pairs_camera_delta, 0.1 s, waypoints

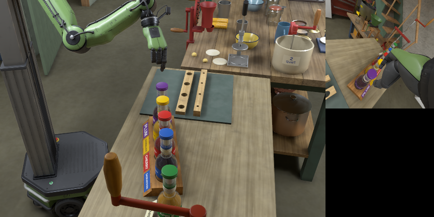R -11 -163 1297, 1 81 59, 30 56 -77, 27, tips 15 18 124, 15 75 125, 6 43 74, -10 40 66. Base. Camera 941, -1 -81 -59

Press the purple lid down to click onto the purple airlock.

done
